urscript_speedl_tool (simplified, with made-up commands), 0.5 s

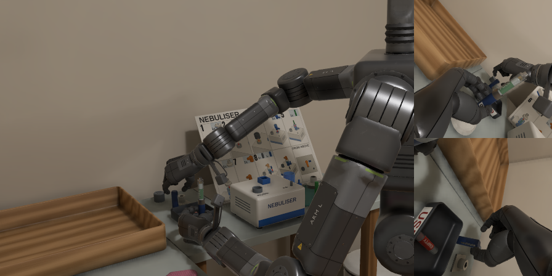R -116 517 1426, -20 76 62, -95 1 -31, 21, tips 15 22 124, 16 72 125, 6 43 74, -10 40 66, -22 39 60. L -41 526 1260, 23 10 97, 97 0 -24, 14, tips 15 -31 125, 24 -60 126, 6 -60 125, -10 -43 56, -22 -42 51. Base. Camera 600, -1 25 97, 100 5 0

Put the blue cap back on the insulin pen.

right: speedl(in_tool([0.001, 0.000, 0.070, 0.00, 0.00, 0.00]), a=5)
right: rq_move(211)
right: set_thumb([0.000, 0.010, -0.001])
right: set_index([0.000, -0.008, -0.001])
right: set_middle([0.000, 0.000, -0.002])
right: set_ring([0.000, 0.001, -0.003])
right: set_little([0.001, 0.000, -0.001])
left: speedl(in_tool([0.000, 0.000, 0.000, 0.00, 0.00, 0.00]), a=5)
left: rq_move(254)
left: set_thumb([0.000, 0.000, 0.000])
left: set_index([0.000, 0.000, 0.000])
left: set_middle([0.000, 0.000, 0.000])
left: set_ring([0.000, 0.000, 0.000])
left: set_little([0.000, 0.000, 0.000])
set_base([0.000, 0.000, 0.000])
